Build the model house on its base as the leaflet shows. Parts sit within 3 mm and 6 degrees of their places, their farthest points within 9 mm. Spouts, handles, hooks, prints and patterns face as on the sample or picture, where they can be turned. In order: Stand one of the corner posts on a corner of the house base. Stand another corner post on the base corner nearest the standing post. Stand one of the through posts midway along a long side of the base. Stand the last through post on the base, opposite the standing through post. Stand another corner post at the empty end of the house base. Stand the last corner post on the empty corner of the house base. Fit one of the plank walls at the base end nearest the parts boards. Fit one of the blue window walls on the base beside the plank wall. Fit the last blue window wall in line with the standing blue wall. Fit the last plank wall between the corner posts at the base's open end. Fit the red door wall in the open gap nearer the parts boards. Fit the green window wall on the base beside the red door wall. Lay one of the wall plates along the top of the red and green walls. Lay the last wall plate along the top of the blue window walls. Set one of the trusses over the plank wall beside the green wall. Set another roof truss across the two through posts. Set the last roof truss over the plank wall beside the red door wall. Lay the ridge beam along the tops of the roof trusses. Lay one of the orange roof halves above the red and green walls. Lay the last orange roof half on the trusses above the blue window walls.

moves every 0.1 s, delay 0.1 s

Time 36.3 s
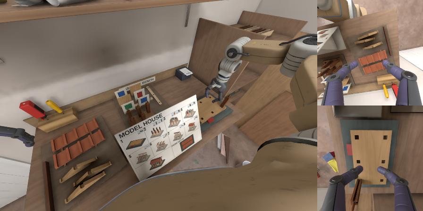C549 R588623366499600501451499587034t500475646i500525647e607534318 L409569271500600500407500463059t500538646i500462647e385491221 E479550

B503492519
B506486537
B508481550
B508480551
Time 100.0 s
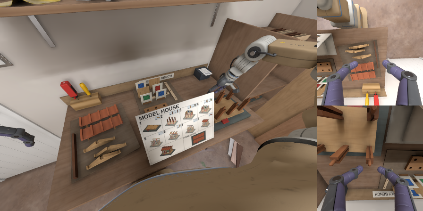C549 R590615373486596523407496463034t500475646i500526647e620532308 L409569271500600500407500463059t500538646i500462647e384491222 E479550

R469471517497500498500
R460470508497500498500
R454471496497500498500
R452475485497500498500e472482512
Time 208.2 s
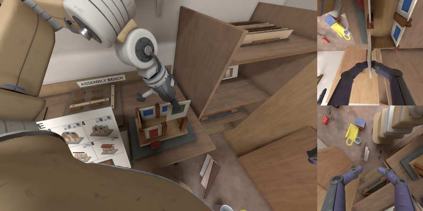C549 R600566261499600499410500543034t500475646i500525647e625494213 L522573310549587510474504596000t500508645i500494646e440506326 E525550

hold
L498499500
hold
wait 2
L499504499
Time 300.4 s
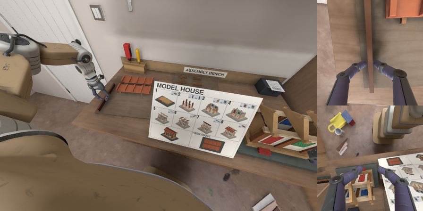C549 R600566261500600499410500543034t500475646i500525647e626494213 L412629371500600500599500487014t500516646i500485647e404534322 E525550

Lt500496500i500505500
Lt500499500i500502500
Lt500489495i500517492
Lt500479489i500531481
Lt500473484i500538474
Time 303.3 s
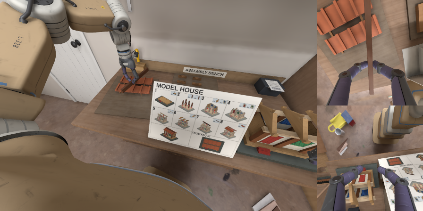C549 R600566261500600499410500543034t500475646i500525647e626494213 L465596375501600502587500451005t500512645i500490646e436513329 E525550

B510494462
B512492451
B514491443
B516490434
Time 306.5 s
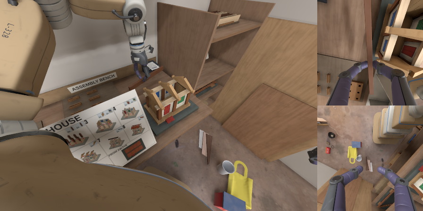C549 R600566261500600499410500543034t500475646i500525647e625494213 L485583364501600503574501433005t500512645i500490646e446503324 E525550

L541481476500513499500
L539485475500512499500
L532490477500508499500
L523496482500504500500
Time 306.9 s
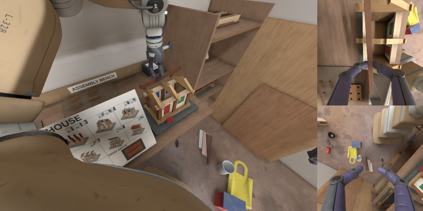C549 R600566261499600499410500543034t500475646i500525647e625494213 L503575355503600503560501420005t500512645i500490646e457497318 E525550

L512505490
L503512496
L498509499500500499500
hold
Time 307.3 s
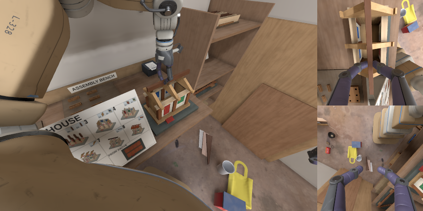C549 R600566261499600499410500543034t500475646i500525647e625494213 L510577350502600503557501418005t500512645i500490646e462498318 E525550

L499499499
hold
L498500499
L497503499
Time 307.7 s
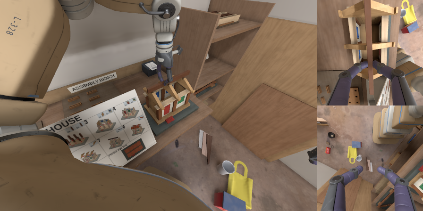C549 R600566261499600499410500543034t500475646i500525647e625494213 L510578350503600503557501418005t500512645i500490646e461498318 E525550

L497506499500501500500
L497507499
L497507500
L498507499
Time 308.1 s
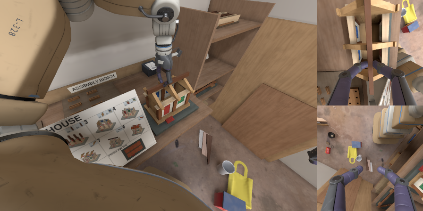C549 R600566261499600499410500543034t500475646i500525647e625494213 L510580350503600503556501417005t500512645i500490646e461500319 E525550

L499506499
L499503499
hold
hold
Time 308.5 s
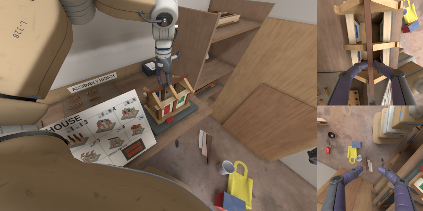C549 R600566261499600499410500543034t500475646i500525647e625494213 L510583350503600503557501418005t500512645i500490646e461501320 E525550

Lt500487494i500521489
L499499498500501500500t500501500i500501500
Lt500502500i500498500
L499498499t500504500i500496500
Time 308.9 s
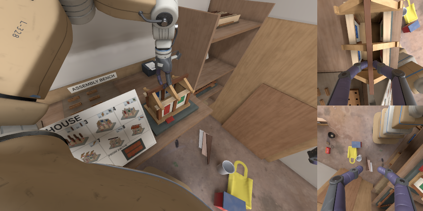C549 R600566261499600499410500543034t500475646i500525647e625494213 L510583350503600503556501417008t500513645i500488646e461501320 E525550

L499491499t500507500i500492500
L498483499t500508501i500491500
L498480499t500504501i500494500
L499481499500499500500t500502501
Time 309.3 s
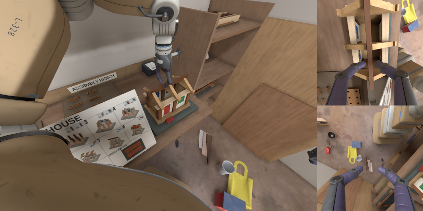C549 R600566261499600499410500543034t500475646i500525647e625494213 L510579350503600503556501417023t500521645i500480646e461499319 E525550

L499488499
hold
hold
hold
hold
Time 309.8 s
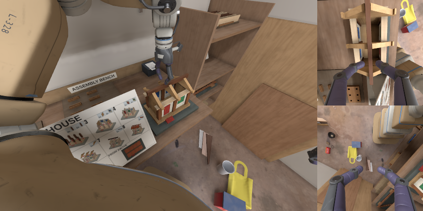C549 R600566261499600499410500543034t500475646i500525647e625494213 L510575350503600503557501418026t500522646i500479646e462497317 E525550

hold
L497500499
L496500499
hold
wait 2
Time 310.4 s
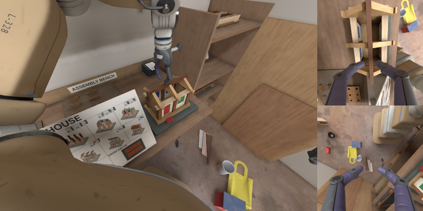C549 R600566261499600499410500543034t500475646i500525647e625494213 L509575350503600503557501418026t500522646i500479646e461497317 E525550

Lt500501500i500499501
Lt500512504i500488504
Lt500529505i500470505
Lt500543501i500456501
Lt500538496i500459496
Li500474495
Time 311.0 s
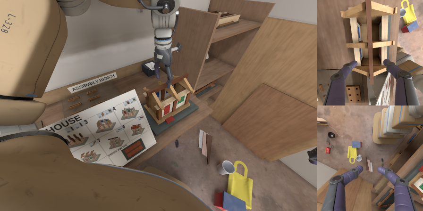C549 R600566261499600499410500543034t500475646i500525647e625494213 L509575350503600503557501418081t500550651i500452652e461497317 E525550

Lt500512497
hold
Lt500503499
Lt500496500i500503500
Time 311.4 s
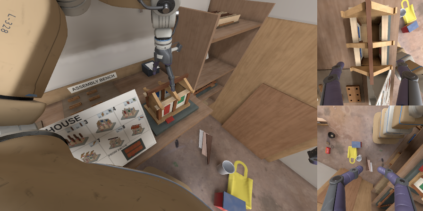C549 R600566261499600499410500543034t500475646i500525647e625494213 L509575350503600503557501418126t500575646i500427647e461497317 E525550

L493498501t500487500i500512500
L487496503500499500500t500487500
L479495506500496500500t500490499i500510499
L473494507500492500500t500493499i500510499
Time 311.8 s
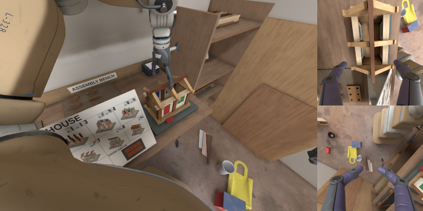C549 R600566261499600499410500543034t500475646i500525647e625494213 L507574351503600503557501418111t500564646i500437647e459496317 E525550

L468492509500490500500t500495500i500511500
L466492510500489500500t500495500i500512500
L464495509500489500500t500494500i500512498e479495500
L465499508499489500500t500492500i500512494e479496499
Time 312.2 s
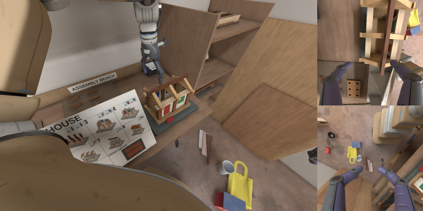C549 R600566261499600499410500543034t500475646i500525647e625494213 L495572355502600503568501426091t500556646i500449647e450495319 E525550

L464504507499489501500t500492500i500513487e478501502
L465510506500489501500t500492499i500512486
L466515504500488501500t500492496i500511490
L468517503500488500500t500492492i500510495
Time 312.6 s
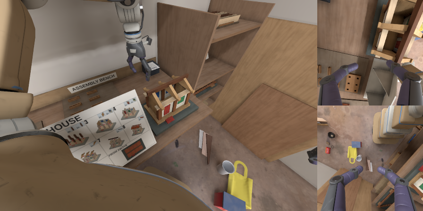C549 R600566261499600499410500543034t500475646i500525647e625494213 L480574359502600503578501438063t500547646i500466635e439495319 E525550

L470519501500489500500t500491489i500510499
L471520501500489500500t500489488i500505500
L471522501499489500500t500490492i500505500
L472523500499489500500t500493496
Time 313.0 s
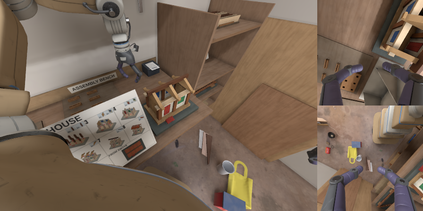C549 R600566261499600499410500543034t500475646i500525647e626494213 L468583360501600503588500452040t500534634i500477631e428500321 E525550

L474524500500489501500t500494499
L474524499500489501500t500495500
L474524499500489500500t500496500
L475524499500489500500t500494499i500505498
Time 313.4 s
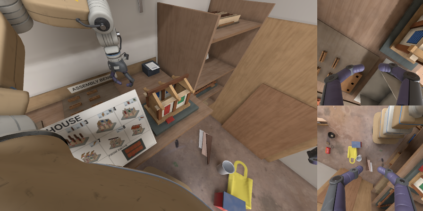C549 R600566261499600499410500543034t500475646i500525647e626494213 L456593361500600502594500467028t500525630i500480630e419507322 E525550

L476525499500489500500t500500499i500501500e484521502
L476525498500489500500t500496498i500508497e483525502
L479522498500490500500t500499501i500498501e485523501
L482519498500491500500t500499501i500497501e489517500
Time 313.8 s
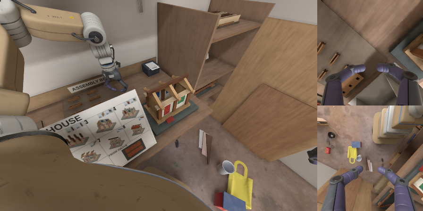C549 R600566261499600499410500543034t500475646i500525647e626494213 L446604361500600501599500483022t500522629i500483629e411515322 E525550

L486515498500493500500e493512500
L489511499500495500500
L494506499
hold
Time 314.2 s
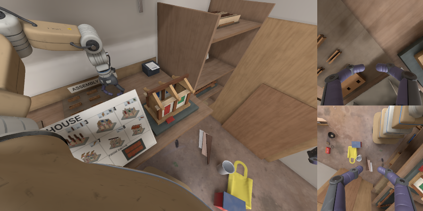C549 R600566261500600499410500543034t500475646i500525647e626494213 L440612360500600501600500494023t500521630i500481630e407521322 E525550

hold
hold
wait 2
L501497499
L502497499
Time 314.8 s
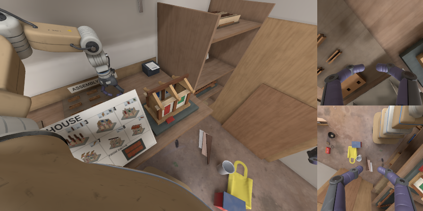C549 R600566261500600499410500543034t500475646i500525647e626494213 L439612360500600501600500494023t500521630i500480630e407521322 E525550

hold
hold
hold
B499500504
B495501515
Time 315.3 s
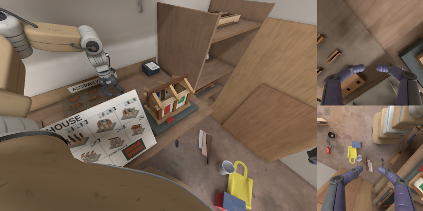C549 R600566261500600499410500543034t500475646i500525647e626494213 L439612361500600501600500494023t500521630i500480630e407521322 E525550

B490501529
B484501544
B480502556
B477502565
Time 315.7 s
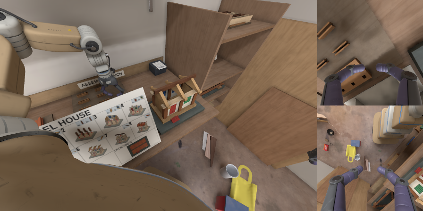C550 R600566260499600499410500543034t500475646i500525647e625494212 L439612360500600501600500494023t500521630i500480630e406521321 E525550

B475502572
B474502575
B475502573
B476502569
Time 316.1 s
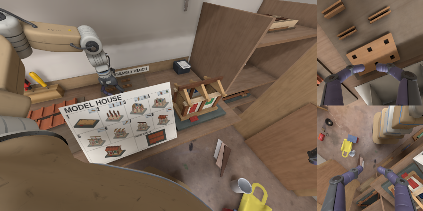C549 R600566260500600499410500543034t500475646i500525647e626494213 L439612360501600501600499494023t500521630i500480630e407521322 E525550

B479502562
B482502553
B486501541
B491501526
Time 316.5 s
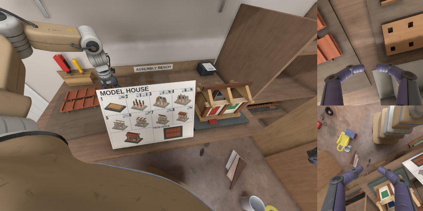C549 R601566261500600499410500543034t500475646i500525647e626494213 L440612361501600501600499494023t500521630i500480630e407521322 E525550

B496501512
hold
hold
hold
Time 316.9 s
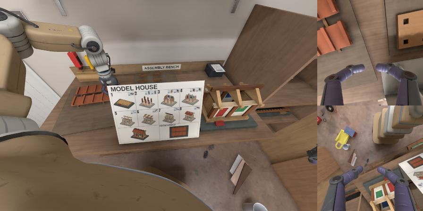C549 R601566261500600499410500543034t500475646i500525647e626494214 L440612361501600501600499494023t500521630i500480630e407521322 E525550

hold
L487501501500498500500
L474504506500496500500e490511497
L461507510500493500500
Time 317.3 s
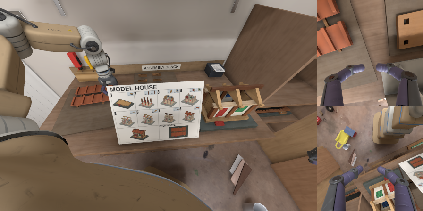C549 R600566261499600499410500543034t500475646i500525647e626494213 L438612361500600501600500495023t500521630i500480630e406522322 E525550

L452509512500492500500
L449510513500491500500
L448510513500491501500
L447510513501491501500
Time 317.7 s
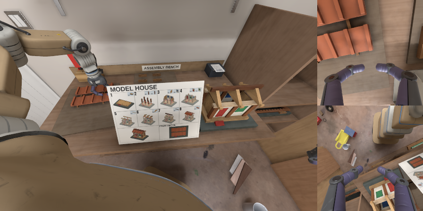C549 R600566261500600499410500543034t500475646i500525647e626494213 L419617366501600500600499506023t500521630i500480630e401527319 E525550

L449510513501491501500
L455508511500493501500
L463507509500495501500
L477509505e514519510
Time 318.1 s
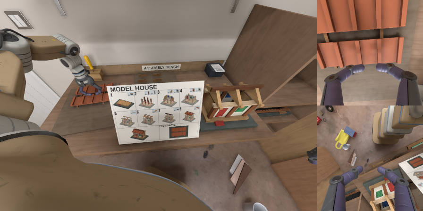C549 R600566261500600499410500543034t500475646i500525647e626494213 L398622372501600499598499519023t500521630i500480630e402532321 E525550

L490510502e509517506
L497506499e504509503
Le503502501
L501498498
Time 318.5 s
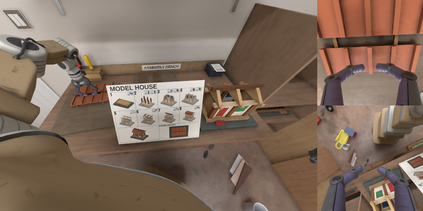C550 R600565261500600499410500543034t500475646i500525647e626493213 L391625374500600499598500521023t500521630i500480630e406536323 E525550

hold
hold
hold
hold
L500498497
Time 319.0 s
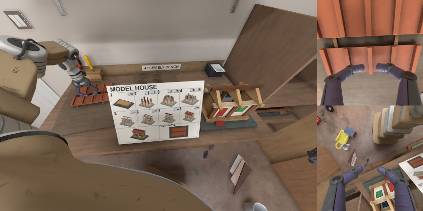C549 R600566261500600499410500543034t500475646i500525647e626494213 L391626374500600500598500521023t500521630i500480630e406537323 E525550

hold
hold
hold
L501506498
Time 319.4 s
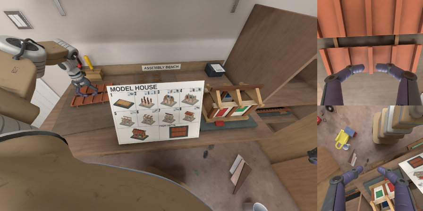C549 R600566261500600499410500543034t500475646i500525647e626494213 L391626374500600500598500521023t500521630i500480630e405537323 E525550

L502513498501500500500
L501515499
L501512499
L501506498
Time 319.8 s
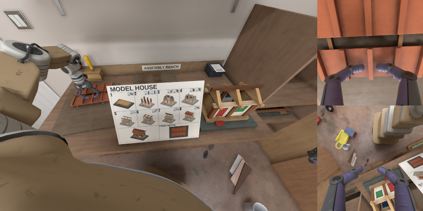C549 R600566261500600499410500543034t500475646i500525647e626494213 L391631374500600500598500521023t500521630i500480630e406540323 E525550

hold
hold
Lt500495500i500504500
hold
Li500504500
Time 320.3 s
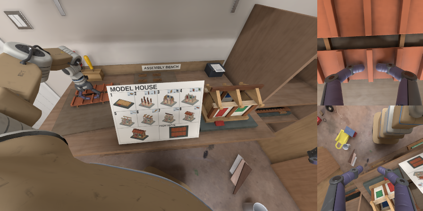C549 R600566261500600499410500543034t500475646i500525647e626494213 L391633374500600501598500521022t500520630i500481630e406541324 E525550

Lt500497500i500504500
Li500504501
Lt500497501i500504501
Lt500497500i500504500
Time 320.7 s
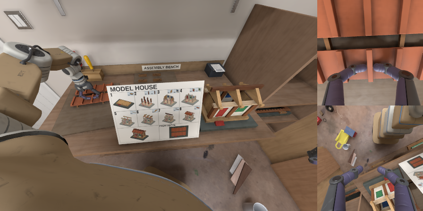C549 R600566261500600499410500543034t500475646i500525647e626494213 L391633374500600501598500521012t500515630i500486630e406541323 E525550

Lt500502500i500505500
Lt500496497i500509495
Lt500489493i500517489
L501497498t500483489i500522483
